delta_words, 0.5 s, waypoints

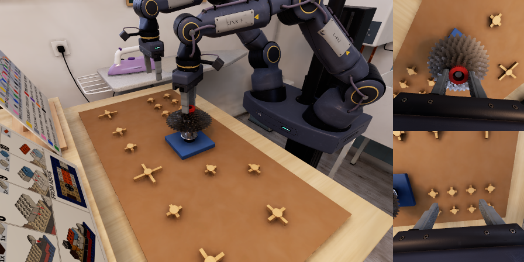R -163 289 818, 0 100 2, -56 -1 83, 80. L -24 323 613, -1 100 1, -42 0 -91, 37. Base. Camera 482, 0 56 83, 100 0 0

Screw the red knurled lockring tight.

R right 0 L right 0 cw 50 close 37 B500500500
